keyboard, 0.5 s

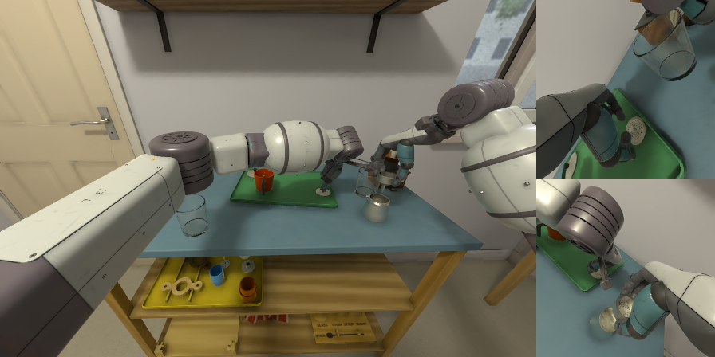R 374 261 506, 0 100 0, -17 0 99, 47, tips 22 24 153, 34 91 154, 9 92 154. L 227 384 650, -28 95 10, -34 0 -94, 14, tips 25 -34 133, 26 -83 135, 9 -54 92. Camera 1304, 0 47 88, 100 0 0

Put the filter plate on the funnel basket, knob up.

R> a1 f18 s1 x15 index -1 1 0 L> a1 f8
